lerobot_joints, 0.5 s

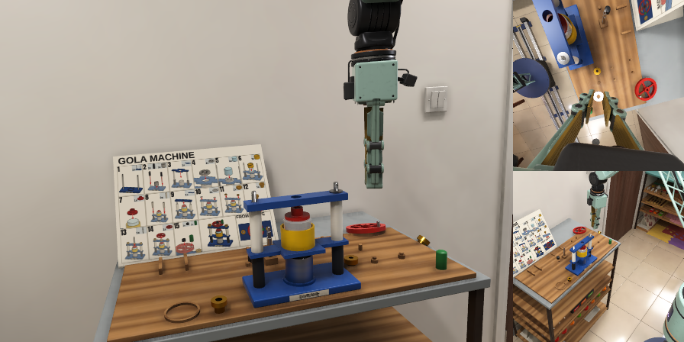R joints 22 40 95 0 45 -76, 789 -308 1095, 1 -1 -100, 81 -58 1, 24. Torso joints 234. Base. Camera 144 268 1270, 90 -41 -18, -42 -90 -6
{"j1.pos": 22.0, "j2.pos": 39.7, "j3.pos": 95.1, "j4.pos": -0.2, "j5.pos": 44.5, "j6.pos": -76.2, "grip.pos": 14, "t1.pos": 233.7, "forward.pos": 0.0, "left.pos": 0.0, "turn_left.pos": 0.0}

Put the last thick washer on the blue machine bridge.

{"j1.pos": 19.5, "j2.pos": 36.3, "j3.pos": 94.4, "j4.pos": 0.1, "j5.pos": 49.4, "j6.pos": -72.4, "grip.pos": 8, "t1.pos": 233.6, "forward.pos": 0.0, "left.pos": 0.1, "turn_left.pos": 0.0}
